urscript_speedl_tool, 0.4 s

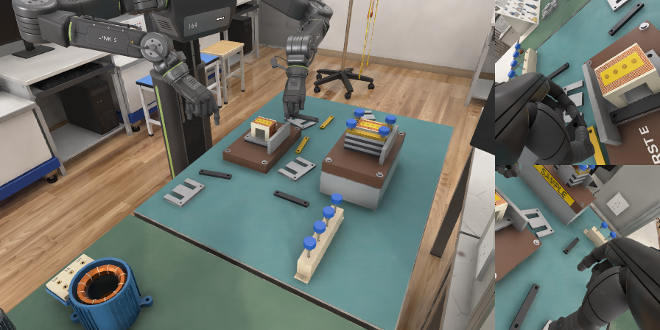R -130 435 817, 0 100 0, 91 0 -42, 46, tips 13 -1 105, 13 80 105, 5 37 62, -8 34 55, -18 33 50. L 111 514 960, 5 100 4, 27 -5 96, 5, tips 15 -26 90, 15 -50 92, 5 -38 53, -9 -36 47, -18 -35 43. Base. Camera 617, -2 58 81, 100 3 0

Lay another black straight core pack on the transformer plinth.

speedl(in_tool([0.000, 0.000, 0.000, 0.00, 0.00, 0.00]), a=5) # right
rq_move(108) # right
set_thumb([0.000, 0.000, 0.000]) # right
set_index([0.000, 0.000, 0.000]) # right
set_middle([0.000, 0.000, 0.000]) # right
set_ring([0.000, 0.000, 0.000]) # right
set_little([0.000, 0.000, 0.000]) # right
speedl(in_tool([0.109, -0.054, -0.019, -0.03, -0.04, 0.23]), a=5) # left
rq_move(255) # left
set_thumb([0.000, 0.000, 0.000]) # left
set_index([0.000, 0.000, 0.000]) # left
set_middle([0.000, 0.000, 0.000]) # left
set_ring([0.000, 0.000, 0.000]) # left
set_little([0.000, 0.000, 0.000]) # left
set_base([0.000, 0.000, 0.000])
